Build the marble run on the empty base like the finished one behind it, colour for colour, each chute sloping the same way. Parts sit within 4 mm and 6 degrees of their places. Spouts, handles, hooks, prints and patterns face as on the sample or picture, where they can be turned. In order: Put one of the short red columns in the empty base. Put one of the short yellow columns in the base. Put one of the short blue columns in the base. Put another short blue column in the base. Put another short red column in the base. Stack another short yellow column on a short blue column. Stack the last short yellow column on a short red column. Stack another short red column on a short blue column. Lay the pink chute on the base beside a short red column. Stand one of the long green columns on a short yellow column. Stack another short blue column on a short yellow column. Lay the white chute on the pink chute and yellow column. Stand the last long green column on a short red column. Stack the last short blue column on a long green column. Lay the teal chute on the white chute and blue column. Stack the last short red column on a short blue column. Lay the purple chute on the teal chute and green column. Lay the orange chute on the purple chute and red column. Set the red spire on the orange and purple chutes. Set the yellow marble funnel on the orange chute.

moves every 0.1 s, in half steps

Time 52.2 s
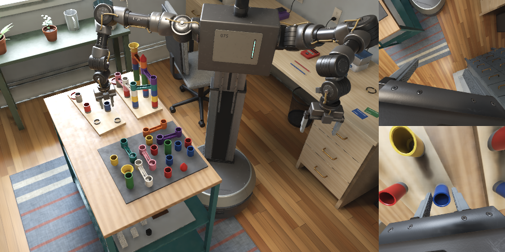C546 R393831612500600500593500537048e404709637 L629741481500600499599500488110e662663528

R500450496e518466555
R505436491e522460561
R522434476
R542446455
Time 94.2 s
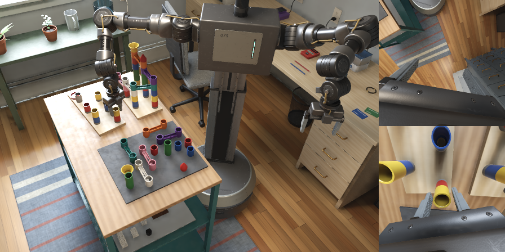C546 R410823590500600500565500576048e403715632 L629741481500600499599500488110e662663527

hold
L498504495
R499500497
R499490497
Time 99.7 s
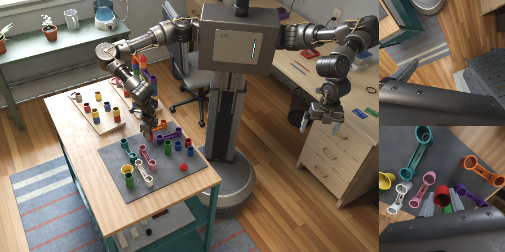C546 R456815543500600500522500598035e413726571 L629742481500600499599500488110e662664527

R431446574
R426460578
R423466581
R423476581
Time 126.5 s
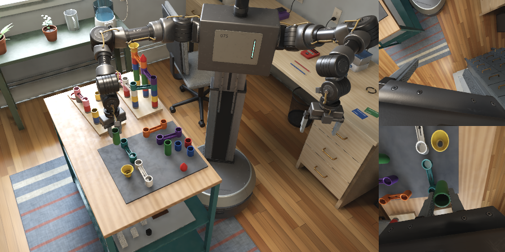C546 R419802533500600500420500440034e406711583 L628741481500600499599500488110e662664527

R454538602
R456538603
R455534605
R454524607
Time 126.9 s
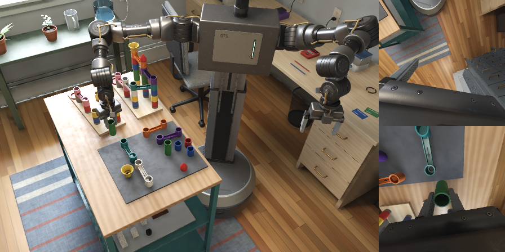C546 R410808554500600500420500440034e402715604 L628741481500600499599500488110e662664527

R453514609
R454500607
R452488606
R456474603
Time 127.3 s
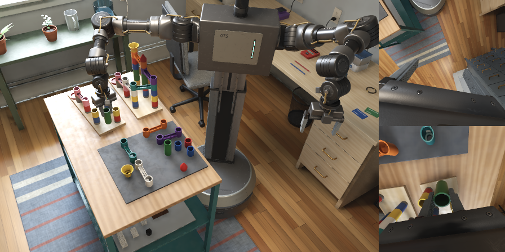C546 R401808576500600500420500440034e402716627 L628741481500600499599500488110e662664527

R457464602e529486636
R457456602e535466625 Le524486519
R458450600e540446617
R459448598e543432602
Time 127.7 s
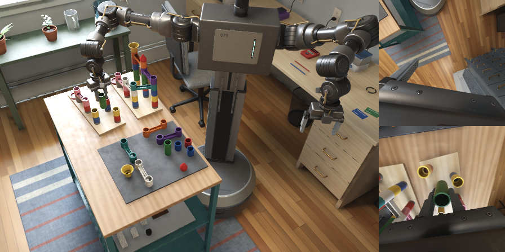C546 R392800596500600500420500440034e407711647 L628742481500600499599500488110e662664527

R457448597e547416591
R456456599e549410578
R455468601
R458492595
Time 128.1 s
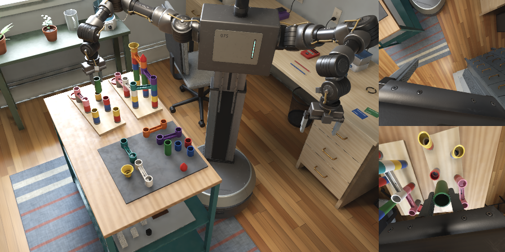C546 R384790617500600500420500440034e413697659 L629741481500600499599500488110e662664527

R460518587
R467550573
R475570555
R486576531e506530519
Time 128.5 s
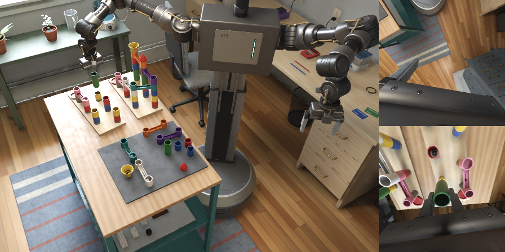C546 R377798632500600500420500440034e416697663 L629741481500600499599500488110e662664527

R492566511e503532515
R497548501e504524514
R500530500e507506513
R501514498e509500514
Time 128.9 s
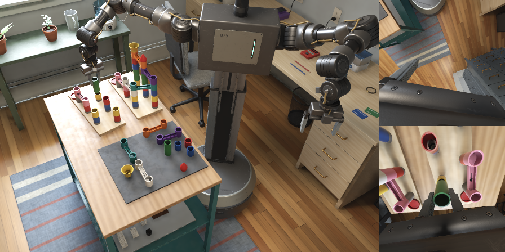C546 R376808634500600500420500440034e414703662 L628742481500600499599500488110e662663527

hold
R499502497
hold
hold
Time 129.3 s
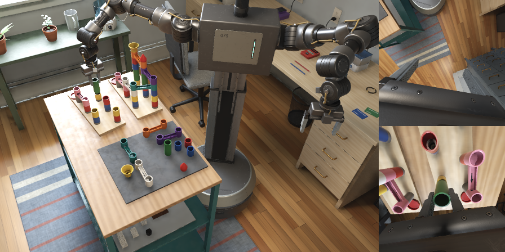C546 R376809634500600500420500440034e414703662 L628741481500600499599500488110e662663527

R501504498
R502508496498500499500
R502514496
R499516497
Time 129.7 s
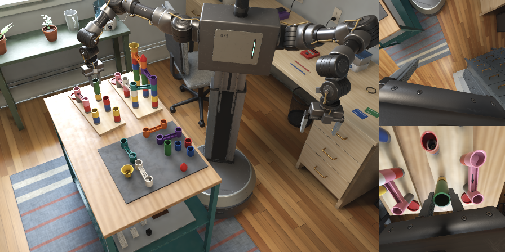C546 R377810634500600499420500440034e414703662 L629741481500600499599500488110e662663527

R498520499
R498524499
R499528497
R499528497
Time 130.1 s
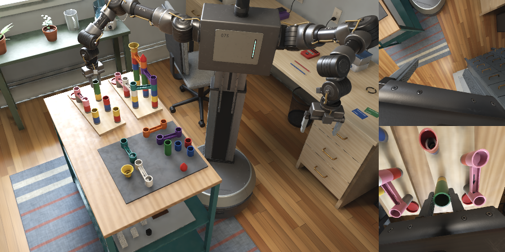C546 R377812634500600499420500440034e413705661 L629742481500600499599500488110e662663527

R498528499
R498526499
R496518498
R496510498
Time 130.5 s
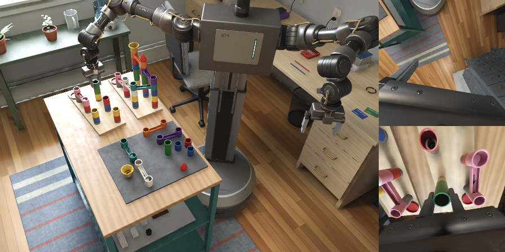C546 R377812634500600499420500440034e413705661 L629742481500600499599500488110e662664527

R498508499
hold
hold
R499508497
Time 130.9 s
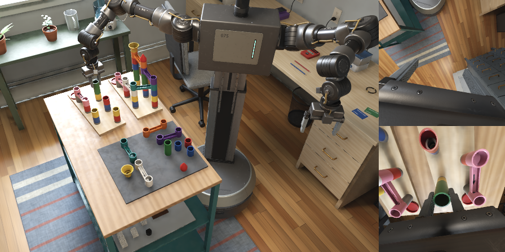C546 R377812634500600499420499440034e413704661 L629742481500600499599500488110e662664527

hold
R499508497501500498514
hold
hold
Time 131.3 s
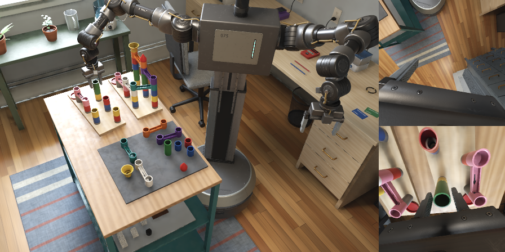C546 R377813634501600500420500440048e413704660 L628741481500600499599500488110e662663527

hold
hold
hold
hold
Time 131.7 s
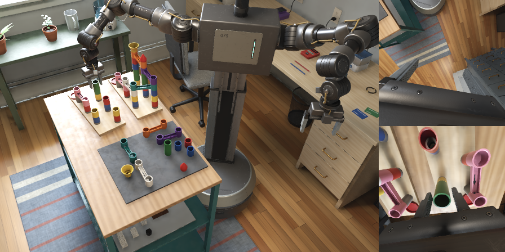C546 R377813634501600499420500440048e413705660 L629741481500600499599500488110e662663527

hold
hold
R501502498
R501500498
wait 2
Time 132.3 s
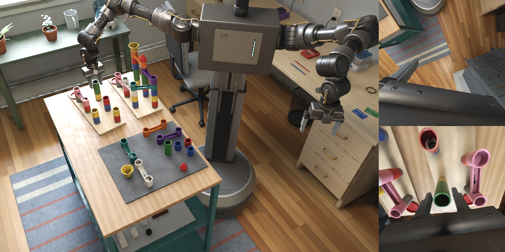C546 R377813634501600499420500440048e413704661 L629741481500600499599500488110e662663527

hold
R499490497
R499474497502500501500
R502452496e524474536
R505438491
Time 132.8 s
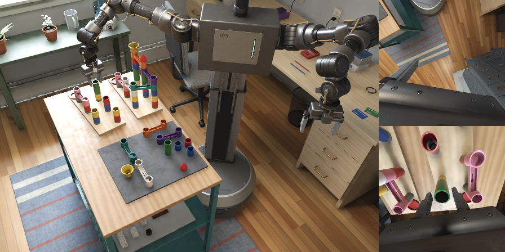C546 R377807634500600500420500440048e414702662 L628741481500600499599499488110e662663527

R519444474
R534462453
R552482428
R565496412
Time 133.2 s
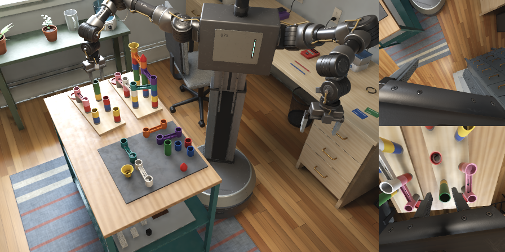C546 R383798626500600500420500440048e415698663 L629741481500600499599500488110e662663527

R572508407e496512495
R574516408
R576524409
R579528413
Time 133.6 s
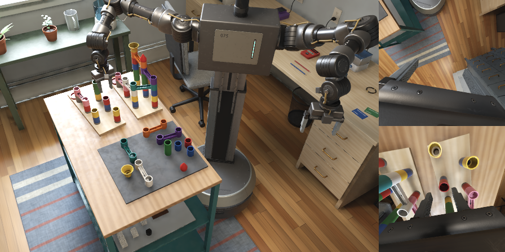C546 R398801608500600500420500440048e411702655 L629741481500600499599500488110e662663527

R580532414
R581532416
R583530417
R584528420
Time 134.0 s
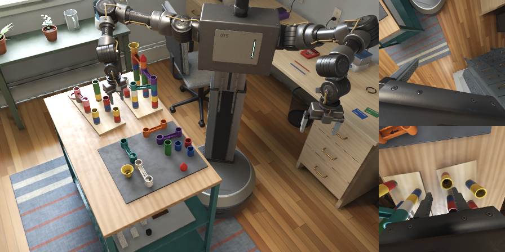C546 R414807592500600500420500440048e404708639 L628741481500600499599499488110e662663527

R587526422
R589522423
R592516422
R593510423
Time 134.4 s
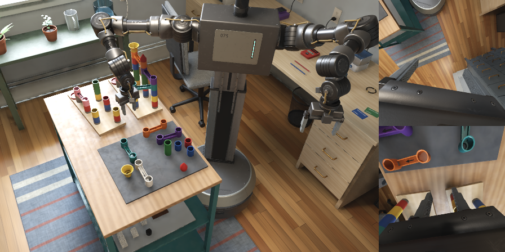C546 R432810577500600500420500440048e401716618 L628741481500600499599499488110e662663527

R594506426e507534395
R597502429e516528386
R599498430e523512376
R598498435e538496366
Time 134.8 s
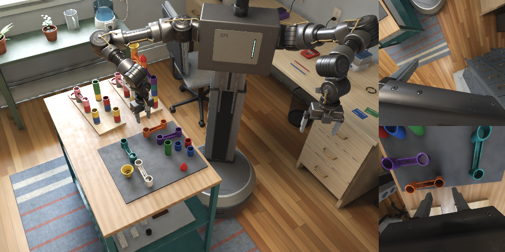C546 R451810563500600500420500440048e405723591 L628741481500600499599499488110e662663527

R600496436e548478360
R601498438e562468359
R603500439e580462359
R601504443e586472374
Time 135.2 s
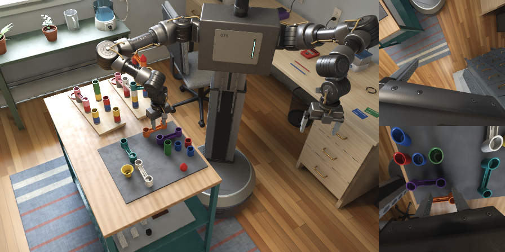C546 R472809551500600500420500440048e418719561 L628741481500600499599499488110e662663527

R603510444e594490387
R605518448
R606526450
R602534453
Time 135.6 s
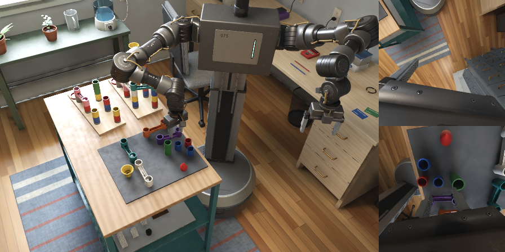C546 R493812541500600500420500440048e437720540 L629741481500600499599500488110e662663527

R591544458
R578552465
R548558478
R524558488
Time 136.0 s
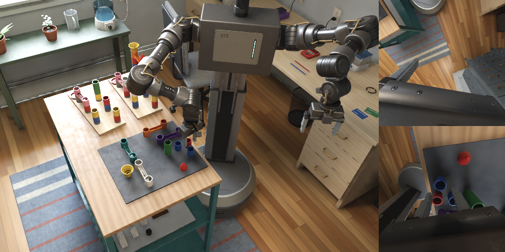C546 R508821534500600500420500440048e453728532 L629742481500600499599500488110e662663527

R505546496
R499530497
R497516496
hold
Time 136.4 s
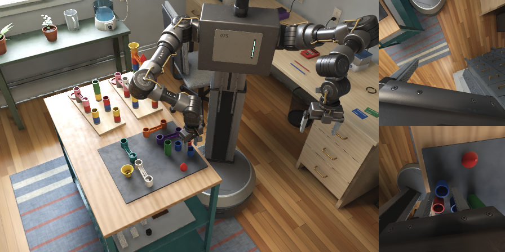C546 R509827534500600500420500440048e454733532 L628741481500600499599500488110e662663527

R500504496
hold
hold
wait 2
R499506497
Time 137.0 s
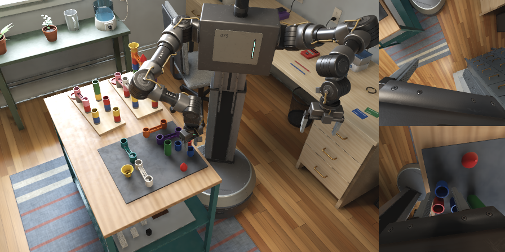C546 R509827534500600500420500440048e454733532 L628741481500600499599500488110e662663527

hold
hold
hold
R498522495e505502498
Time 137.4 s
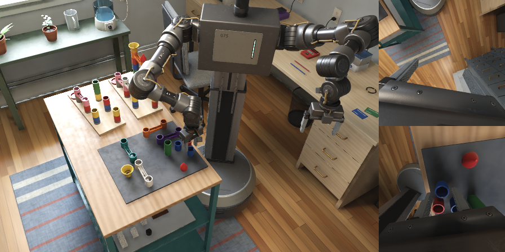C546 R509828534500600500420500440048e454733532 L629741481500600499599500488110e662663527

R498540495
R499548497
R501542498
R500528496
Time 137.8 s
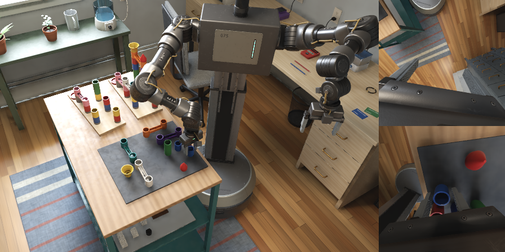C546 R509835534500600500420500440048e455738533 L629741481500600499599500488110e662663527

hold
R499504497
hold
hold
R499504497500500500460
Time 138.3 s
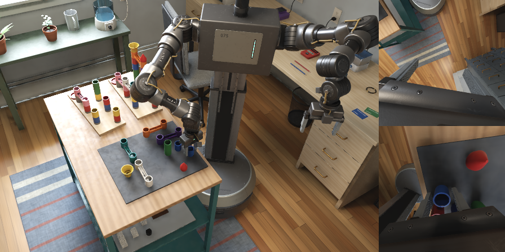C546 R509836534500600500420500440048e455738533 L629741481500600499599500488110e662663527

R499504497500500500460
R499504497500500500460
R499504497502500501465
hold
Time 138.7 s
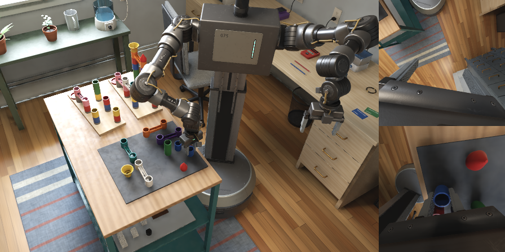C546 R509836534500600500420500440034e455738533 L629741481500600499599500488110e662663527

hold
hold
hold
R499492497
R499474497
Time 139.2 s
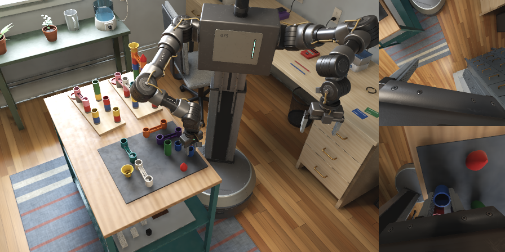C546 R509835534500600500420500440034e455738533 L629741481500600499599500488110e662663527

R496452498
R489436503
R467428514500500500500
R445428527
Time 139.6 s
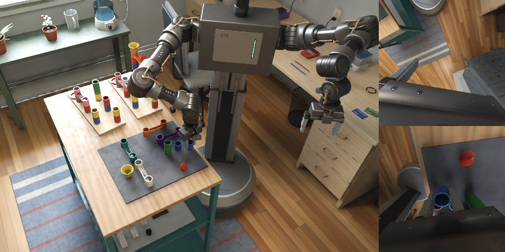C546 R506823535500600500420500440034e451729533 L629742481500600499599500488110e662663527

R427432538e428426532
R417434544e426412540
R411440548e419418554
R408448548e413436574
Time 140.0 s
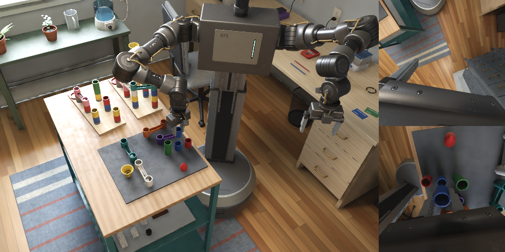C546 R491809544500600499420500440034e436715541 L628741481500600499599500488110e662663527

R405464551
R399480553
R398500554
R398516554
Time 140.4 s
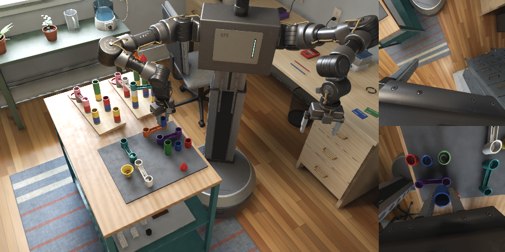C546 R471803555500600500420500440034e417711562 L629742481500600499599500488110e662663527

R401534554
R402544552
R405550551
R405548551
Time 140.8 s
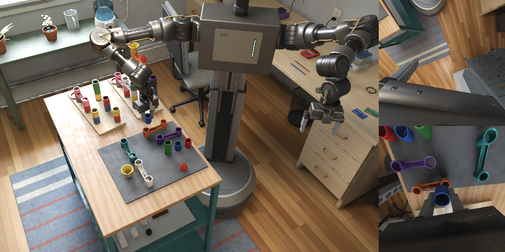C546 R452810566500600500420500440034e405716589 L628741481500600499599500488110e662663527

R402536552
R398520554
R400492555
R404470553e509498670
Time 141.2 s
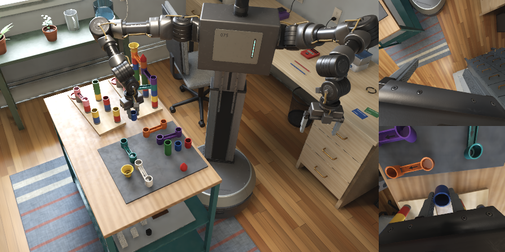C546 R432814577500600500420500440034e401716616 L628741481500600499599500488110e662663527

R410450549e519500655
R416446546e523492635
R427454538e523478605
R438474530e521470579 Le524486519
